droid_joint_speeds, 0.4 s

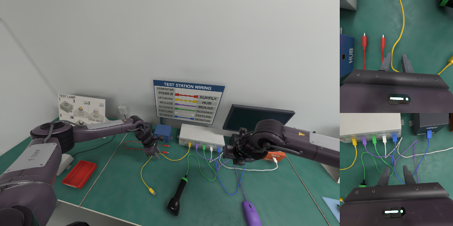R joints 104 52 -114 117 -65 -17 152, 494 -206 180, 35 0 -94, 0 -100 0, 36. L joints 72 47 -97 85 -56 5 41, 507 179 42, 3 -34 -94, -100 -8 0, 28. Torso joints 787. Base. Camera 140 19 709, 76 17 -63, 22 -98 0

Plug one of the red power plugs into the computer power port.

[0.00, 0.00, 0.00, 0.00, 0.00, 0.00, 0.00, 0.67, 0.12, -0.26, 0.04, -0.38, -0.15, 0.15, -0.06, 0.75, 0.000, 0.000, 0.000, 0.000]
